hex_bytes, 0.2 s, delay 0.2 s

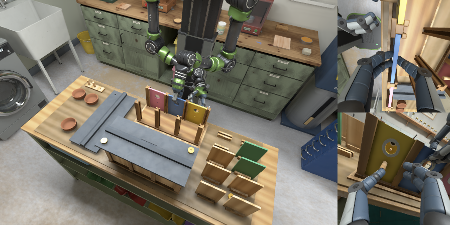R 188 829 717, -40 1 -92, -80 -50 34, 39, tips 0 -28 146, 12 28 146, -12 28 147. L 76 765 702, -1 100 -1, -41 -1 -91, 1, tips 0 11 144, 12 -8 145, -12 -8 145. Base. Camera 936, 3 78 62, 100 -4 0

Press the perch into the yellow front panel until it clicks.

8007B37C1800800800A4980083F7E8800800800800800800802805802800800800FFF800800800800800800800800800804801800
